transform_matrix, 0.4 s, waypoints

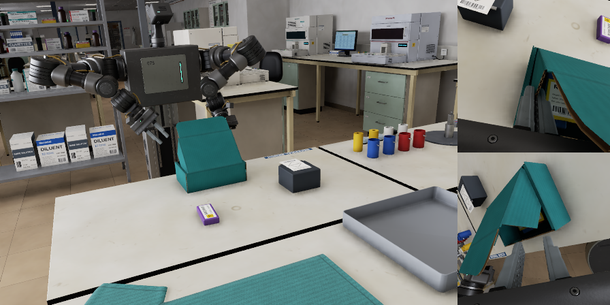R 498 -120 189, 28 59 -76, -22 -73 -65, 27. L 534 153 133, 70 0 -72, 2 -100 2, 2. Base. Camera 1954 -398 587, -89 34 -31, 37 93 -6
right matrix: 0.935 -0.215 0.283 0.498 -0.346 -0.728 0.592 -0.120 0.078 -0.651 -0.755 0.189; gripper: 0.027
left matrix: 0.716 0.025 0.698 0.534 0.035 -0.999 0.000 0.153 0.698 0.024 -0.716 0.133; gripper: 0.002
base: 0.000 0.000 0.000

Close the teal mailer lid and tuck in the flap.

right matrix: 0.905 -0.412 0.106 0.501 -0.302 -0.447 0.842 -0.115 -0.299 -0.794 -0.529 0.205
left matrix: 0.717 0.024 0.696 0.535 0.035 -0.999 -0.001 0.154 0.696 0.025 -0.718 0.132; gripper: 0.004
